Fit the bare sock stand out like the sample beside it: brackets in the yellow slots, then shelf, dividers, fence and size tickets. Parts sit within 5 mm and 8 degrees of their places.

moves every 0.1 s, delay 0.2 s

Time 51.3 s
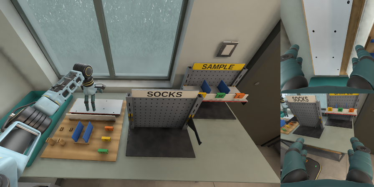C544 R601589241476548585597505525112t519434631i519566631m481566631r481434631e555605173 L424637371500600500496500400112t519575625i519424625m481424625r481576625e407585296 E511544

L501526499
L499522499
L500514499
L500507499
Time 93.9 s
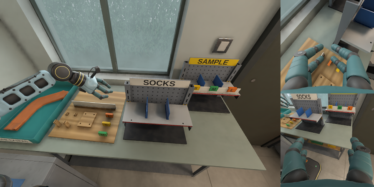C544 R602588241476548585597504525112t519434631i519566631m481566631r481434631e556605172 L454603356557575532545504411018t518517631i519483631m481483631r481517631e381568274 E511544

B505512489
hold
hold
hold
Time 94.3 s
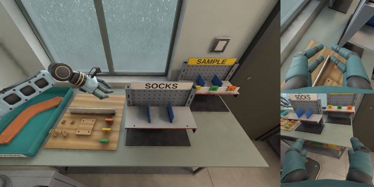C544 R602588240476548585597505525112t519434631i519566631m481566631r481434631e556605172 L454602356557575533545504411018t518517631i519483631m481483631r481517631e381568274 E511544

hold
hold
hold
hold
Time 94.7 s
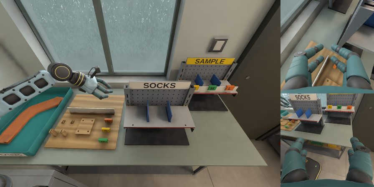C544 R601588241476548585597505525112t519434631i519566631m481566631r481434631e555605173 L453602356557575533545504411018t518517631i519483631m481483631r481517631e380568275 E511544

hold
L495504499500503501500
L487509499499506501500
L475518500498511502500
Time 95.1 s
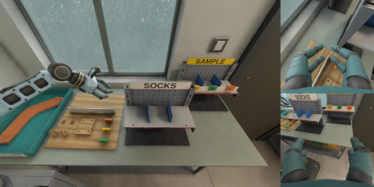C544 R601588241476548585597505525112t519434631i519566631m481566631r481434631e555605173 L453603356557575532544505411018t518517631i519483631m481483631r481517631e380568275 E511544

L467524500498515503500
L461528501498518504500
L459531500498519504500
L458532501497520504500
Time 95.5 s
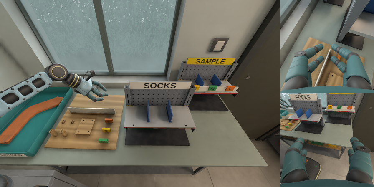C544 R601588241476548585597505525112t519434631i519566631m481566631r481434631e555605173 L443610356559578521529503404018t518517631i519483631m481483631r481517631e380569275 E511544

L460534501497520504500
L464535502497518504500
L470535504498515504500
L480531504499510503500
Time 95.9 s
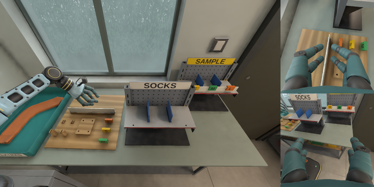C544 R601588241476548585597505525112t519434631i519566631m481566631r481434631e555605173 L428622356559580504506501400018t518517631i519483631m481483631r481517631e383574279 E511544

L489524504
L496515502
L499506501
hold
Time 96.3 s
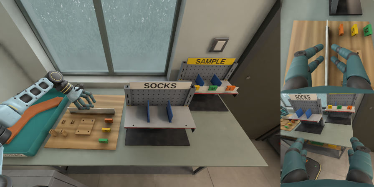C544 R601588241476548585597505525112t519434631i519566631m481566631r481434631e555605172 L423631358558581498497500400018t518517631i519483631m481483631r481517631e388578283 E511544

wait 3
L501499499
L502499499
hold
hold
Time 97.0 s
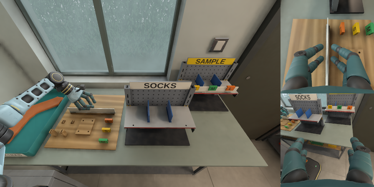C544 R601588241476548585597505525112t519434631i519566631m481566631r481434631e555605173 L423632358557582498497500400018t518517631i519483631m481483631r481517631e388578283 E511544

hold
L500506499
L500513499
L500520499
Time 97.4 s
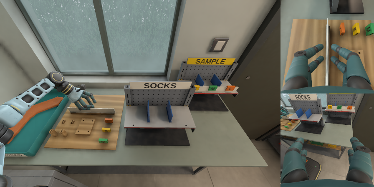C544 R601588241476548585597505525112t519434631i519566631m481566631r481434631e555605173 L423632358557582498497500400018t518517631i519483631m481483631r481517631e388578283 E511544

L501522499
L501521499
L501517499
L500510498
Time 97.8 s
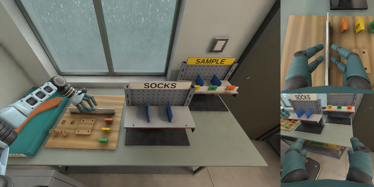C544 R601588241476548585597505525112t519434631i519566631m481566631r481434631e555605173 L423640358558582498497500400018t518517631i519483631m481483631r481517631e390581284 E511544

hold
L500501499
hold
hold
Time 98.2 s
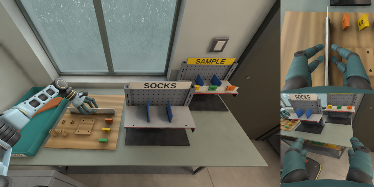C544 R601588241476548585597505525112t519434631i519566631m481566631r481434631e555605173 L423643358558582498497500400018t518517631i519483631m481483631r481517631e390582284 E511544

Lt500494500i500504500m500506500r500496500
hold
Lt500494499i500504500m500506499r500496500
Lt500494499i500504500m500506499r500496500
Lt500495500i500504500m500505500r500496500
Lt500496500i500504500m500504500r500496500
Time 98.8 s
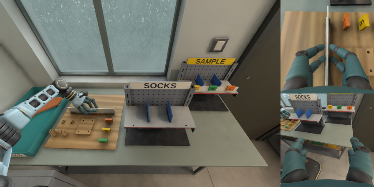C544 R601588241476548585597505525112t519434631i519566631m481566631r481434631e555605173 L423642358557582498497500400008t518511631i519487631m481489631r481513631e390582284 E511544

Lt500501500i500504500m500499500r500496500
Li500500501r500496500
Lt500499500i500501500m500502500r500499500
Lt500490496i500513494m500515494r500488494
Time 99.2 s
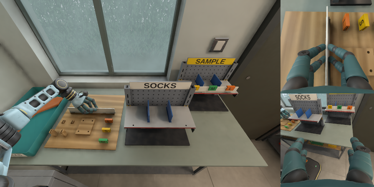C544 R601588241476548585597505525112t519434631i519566631m481566631r481434631e555605173 L423642358557582498497500400002t518509631i519490631m481491631r481509631e390582284 E511544

Lt500482491i500525485m500527485r500477486
Lt500478487i500532478m500533478r500469479
L501497499
L501488499m500531478
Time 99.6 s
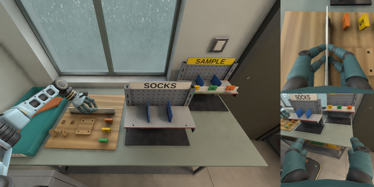C544 R601588241476548585597505525112t519434631i519566631m481566631r481434631e555605173 L423643358557582498497500400000t518506630i519492631m481493631r481507630e390582284 E511544

L501477498
L502462494
L505451488e481477487
L509445479
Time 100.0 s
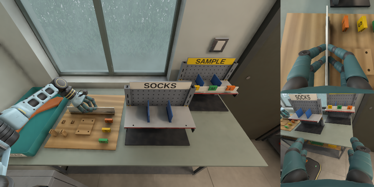C544 R601588241476548585597505525112t519434631i519566631m481566631r481434631e555605172 L423638357557582499498500400000t518506630i519492630m481493631r481507630e388579282 E511544

L513444471500499500500
L516444465
L517444462500499500500
L518444461500499499500
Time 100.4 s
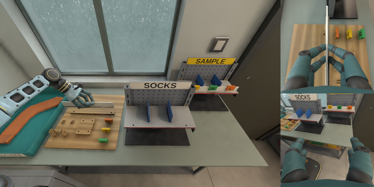C544 R601588241476548585597505525112t519434631i519566631m481566631r481434631e555605172 L426619351557582500499501400000t518506630i519492630m481493631r481507630e380569275 E511544

L518445461
L517447462499499499500
L516450465
L513459472499499499500
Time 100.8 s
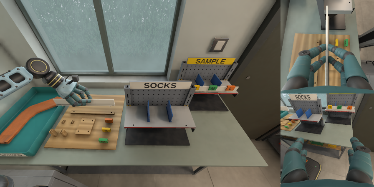C544 R601588241476548585597505525112t519434631i519566631m481566631r481434631e555605173 L432600338557582501500501400000t518506630i519492630m481493631r481507630e374557265 E511544

L510470479
L506483488
hold
hold
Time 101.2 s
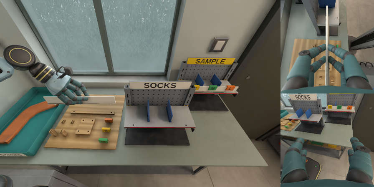C544 R601588241476547585597505525112t519434631i519566631m481566631r481434631e555605173 L437587329557582502502501400000t518506630i519492630m481493631r481507630e373551259 E511544

hold
hold
L501499499 B499499499
B492494491
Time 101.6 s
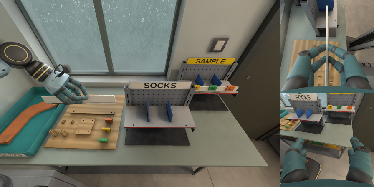C544 R601588241476548585597505525112t519434631i519566631m481566631r481434631e555605173 L437586328557582501501500400000t518506630i519492630m481493631r481507630e373551259 E511544

B481485476
B469477462
B462473455
B462473456
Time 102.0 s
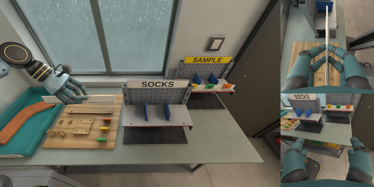C544 R602588240476548584597504525112t519434631i519566631m481566631r481434631e558604167 L438587327558582500501500400000t518506630i519492630m481493631r481507630e377551256 E511544

B471478465
B485488481
hold
hold
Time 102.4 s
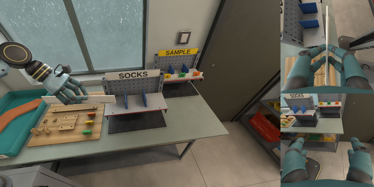C543 R601589242476547585597505525112t519434631i519566631m481566631r481434631e553605175 L437585329557582502501501400000t518506630i519492630m481493631r481507630e371552262 E511544

hold
hold
hold
hold
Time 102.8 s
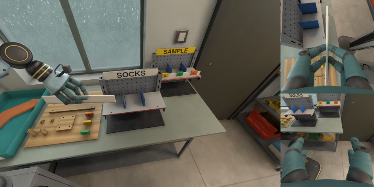C544 R602588241476548584597504525112t519434631i519566631m481566631r481434631e557604171 L437587328558582501501500400000t518506630i519492630m481493631r481507630e374551257 E511544

hold
hold
L509503501500499500500
L522505499i500530480m500532477
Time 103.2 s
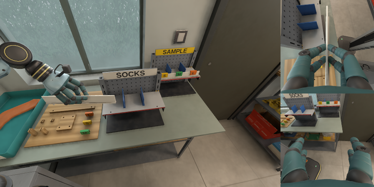C544 R601588241476547585597505525112t519434631i519566631m481566631r481434631e555605173 L437586328557582501501501400000t518506630i519492630m481493631r481507630e373551260 E511544

L540508496501497500500
L552510496502496500500
L561512496502496500500
L565513498502496500500
